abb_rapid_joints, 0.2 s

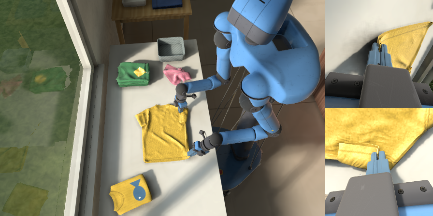R joints -16 -13 122 1 -107 4, 343 -134 37, 4 3 -100, 22 -98 -2, 3. L joints -2 -36 127 4 -51 79, 354 191 33, 64 -9 -77, 75 -18 64, 4. Torso joints 668. Base. Camera 585 935 1676, -6 -56 -83, -98 18 -5
T_ROB_R: MoveAbsJ [-16.4,-13.1,122.5,1.1,-106.9,4.0], vmax, fine, tool0;
T_ROB_R: g_MoveTo 2.8;
T_ROB_L: MoveAbsJ [-2.4,-36.4,127.0,4.3,-51.0,78.9], vmax, fine, tool0;
T_ROB_L: g_MoveTo 4.5;
Set_torso [667.7];
Set_base [0.0,0.0,0.0];

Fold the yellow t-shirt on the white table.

T_ROB_R: MoveAbsJ [-17.4,-13.7,125.6,0.1,-107.1,4.2], vmax, fine, tool0;
T_ROB_R: g_MoveTo 5.2;
T_ROB_L: MoveAbsJ [-3.7,-34.8,128.3,2.3,-56.3,82.1], vmax, fine, tool0;
T_ROB_L: g_MoveTo 6.5;
Set_base [-0.1,-0.1,0.0];
